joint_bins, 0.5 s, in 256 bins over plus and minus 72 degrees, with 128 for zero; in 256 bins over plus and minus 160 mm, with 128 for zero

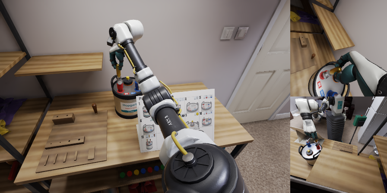R joints 55 46 76 39 -95 -5, 541 -563 350, 0 0 -100, 99 -14 0, 15, tips 14 32 124, 23 62 126, 6 63 126, -10 42 58, -22 41 52. Torso joints 367. Base. Head -56 38. Camera 53 -78 699, 42 -65 -63, -83 -56 2

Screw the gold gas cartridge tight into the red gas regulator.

142 99 106 42 113 203 1 129 129 128 128 127 128 128 127 128 128 129 127 128 128 127 128 128 128 128 128 128
